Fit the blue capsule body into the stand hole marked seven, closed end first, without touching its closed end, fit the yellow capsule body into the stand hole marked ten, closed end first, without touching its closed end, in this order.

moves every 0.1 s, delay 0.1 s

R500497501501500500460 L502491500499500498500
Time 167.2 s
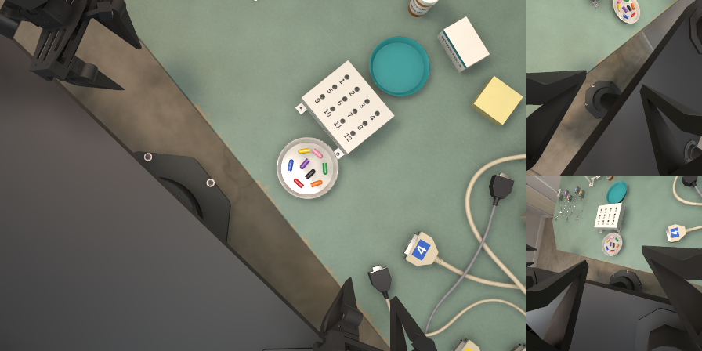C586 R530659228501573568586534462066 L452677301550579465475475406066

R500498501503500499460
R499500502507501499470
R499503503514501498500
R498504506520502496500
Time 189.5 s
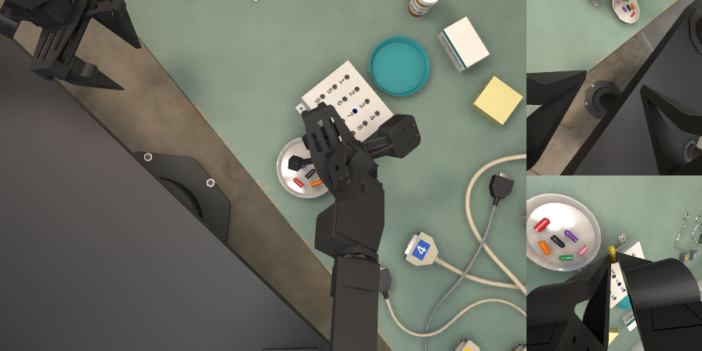C586 R520702282486589544458454578008 L452677301550579465475474407066

R506478513521491481500
R505480513520491480500
R506483513519492479500
R505485513518492479500
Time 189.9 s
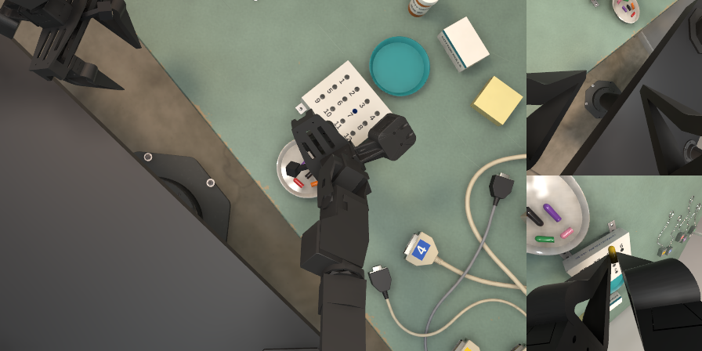C586 R522700285498581559442451565008 L452677301550579465475474407066

R504487512516492480500
R505490511514492481500
R505494509512493481500
R504498510511494480500
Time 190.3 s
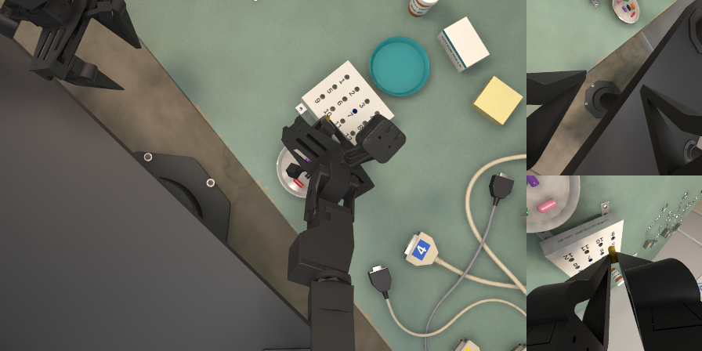C586 R524698288508570571427456552008 L452677301550579465475474407066

R504502509511495479500
R505503509511495478500
R504504509511494478500
R504504509510493477500
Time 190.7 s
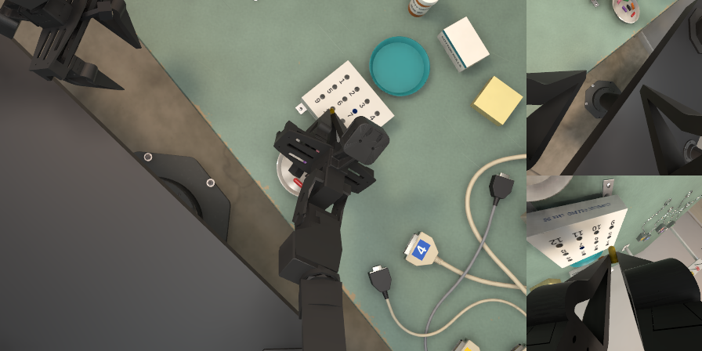C586 R525698291517559579415468542008 L452677301550579465475474407066

R503504509510494477500
R502504508508494479500
R501504506507495482500
R500504505506496486500
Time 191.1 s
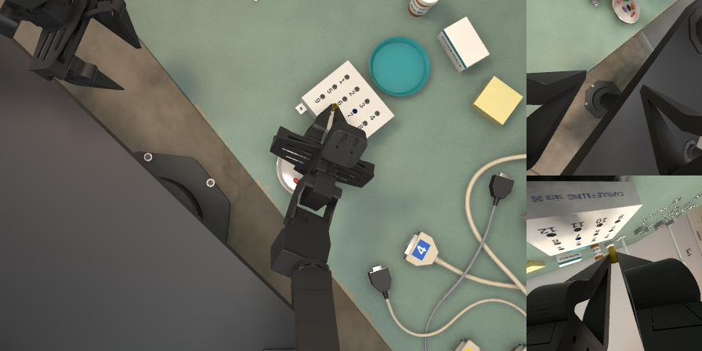C586 R527700294524546586407486534008 L452677301550579465475474407066

R500503505505498489500
R500501506
R500499506502499495500
hold
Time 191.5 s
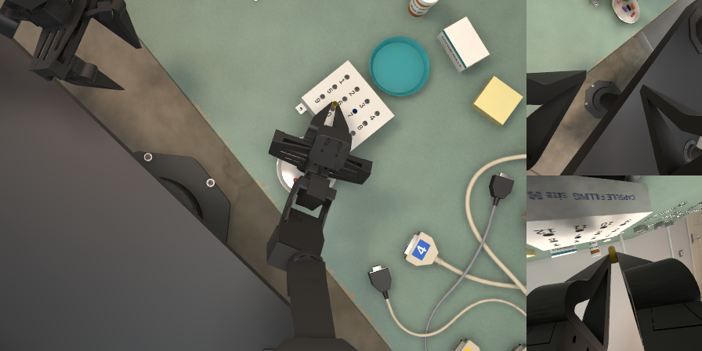C586 R527702295527539588405497531008 L452677301550579465475474407066

hold
R500494505
hold
R500495504503500500500
R500498505504500499500
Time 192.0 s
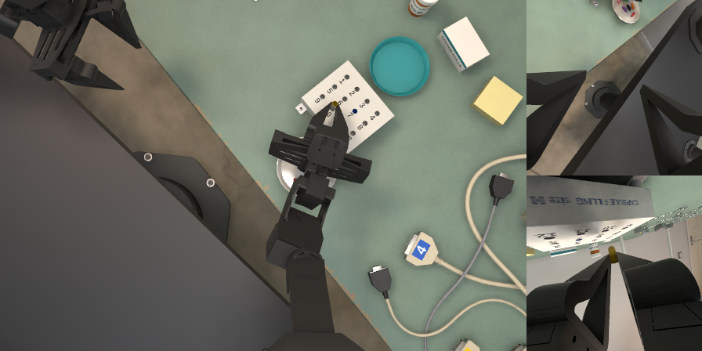C586 R527703295527539588405499530008 L452677301550579465475474407066

R501502505505500499500
R502505504
R502505503
R502503503
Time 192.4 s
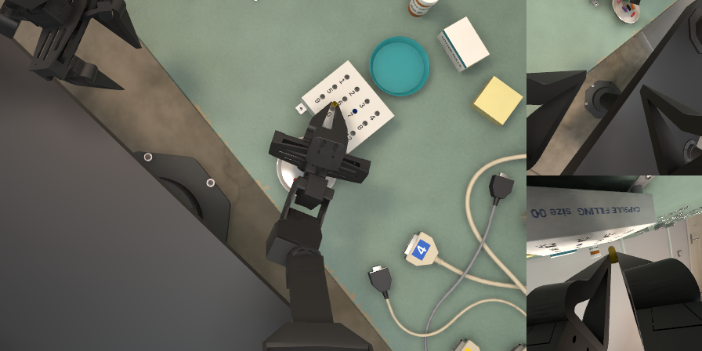C586 R527705296528536589405499530008 L452677301550579465475474407066

hold
hold
R501496503
hold
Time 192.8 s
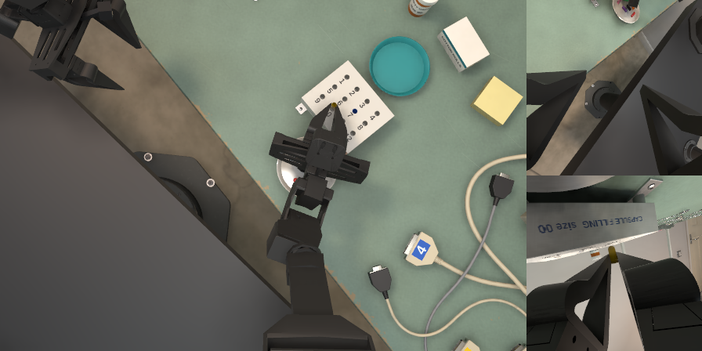C586 R527707295527536589405499530008 L452677301550579465475474407066

hold
R501495502501501500500
R501495501501501499500
R500495501
R499495501501501499500
hold
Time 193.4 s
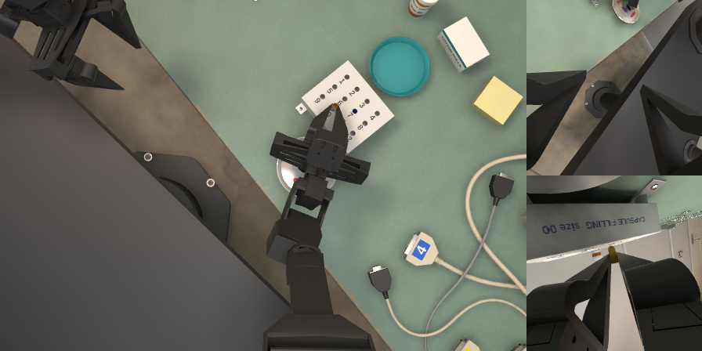C586 R528707295529536589405499531008 L452677301550579465475474407066

hold
hold
R498496502502500500500
R498497503503500500500
R498498503504500500500
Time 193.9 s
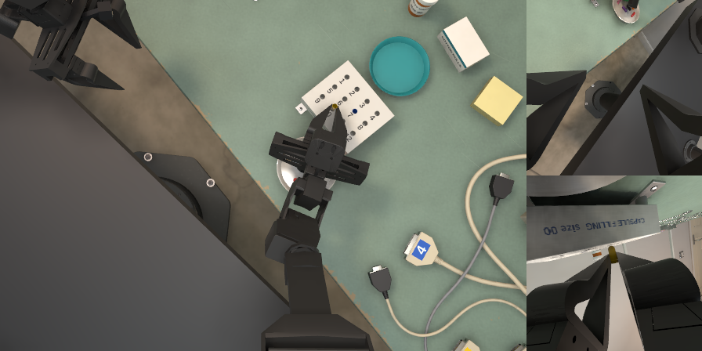C586 R528707295529536588405499532008 L452677301550579465475474407066

R498499503
R498500503
R498501502502500500500
R498501502
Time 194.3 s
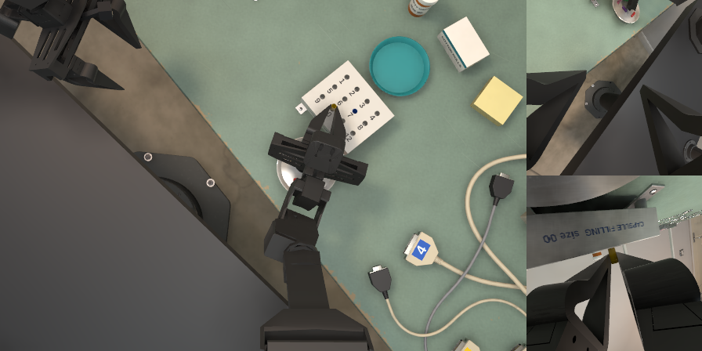C586 R527708295530535589405499532008 L452677301550579465475474407066

R498500502
hold
R498497503
hold
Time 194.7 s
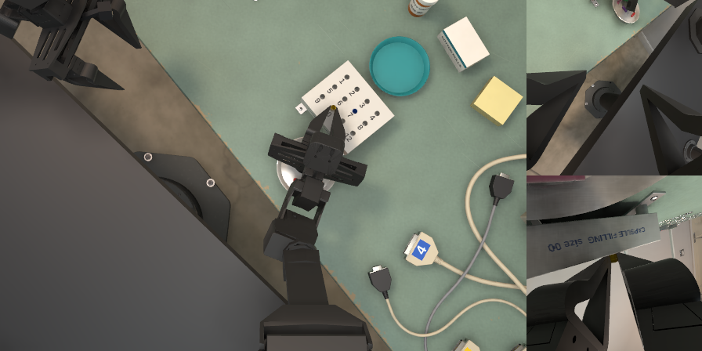C586 R527709295530535589405499532008 L452677301550579465475474407066

hold
R498497503501500500505
hold
hold
hold
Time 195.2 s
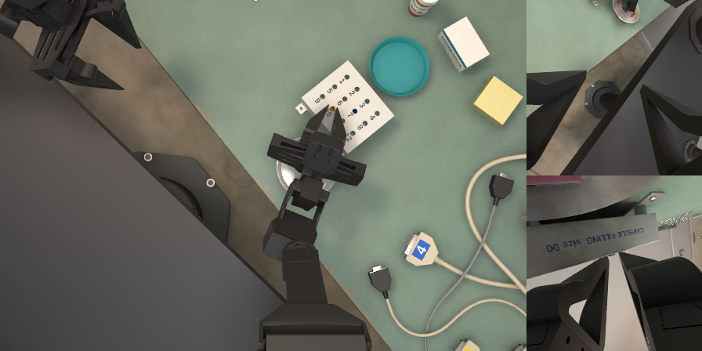C586 R527709295530535589405499532013 L452677301550579465475474407066

hold
hold
R499485503502500499540
R499472502503501499540
R498457497501503497540
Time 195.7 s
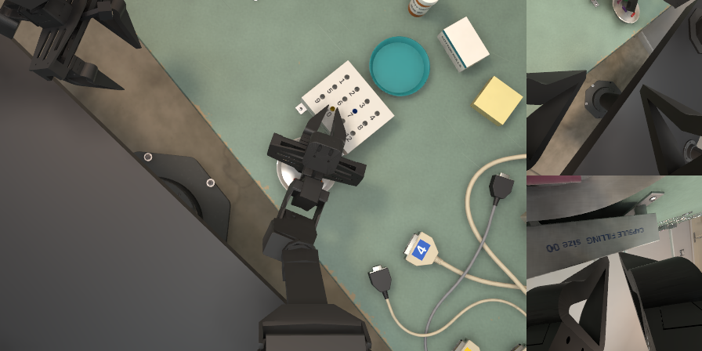C586 R527709295530535589405499532022 L452677301550579465475474407066

R495442491499504496514
R494438483494505498500
R493442476491504501500
R493449470489503506500
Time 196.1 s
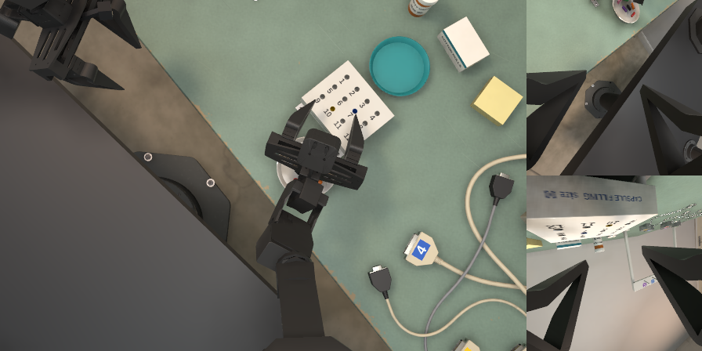C586 R527700292535538586407505536066 L452677301550579465475474407066

R492456465489500510500
R493464463491498513500
R494470462494497513500
R497478467497497511500
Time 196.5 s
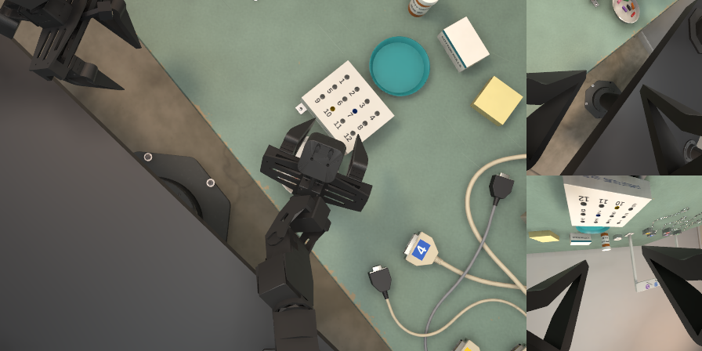C586 R525689282533553578407506536066 L452677301550579465475474407066

R498484474500498508500
R499488484
hold
hold
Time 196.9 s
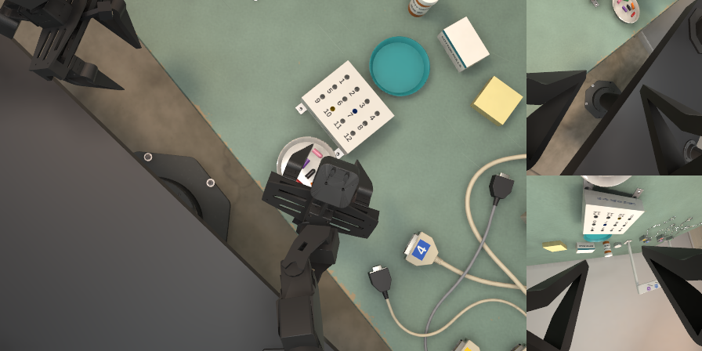C586 R524686274526560576406499533066 L452677301550579465475474407066

hold
hold
hold
hold
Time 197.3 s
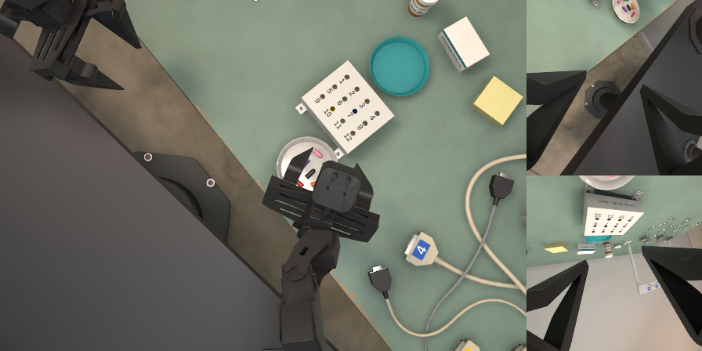C586 R524686273525560576406498533066 L452677301550579465475474407066

hold
hold
hold
hold
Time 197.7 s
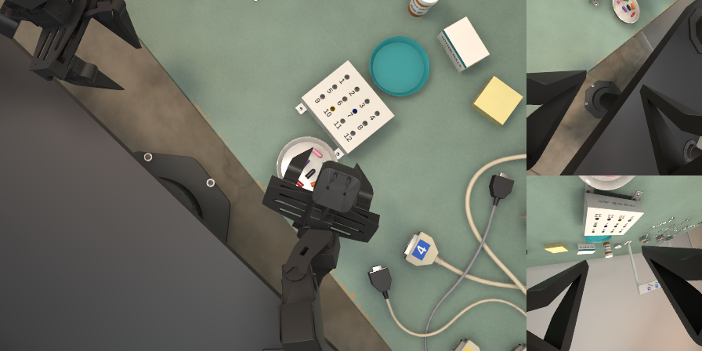C586 R524686273525560576406498533066 L452677301550579465475474407066

done
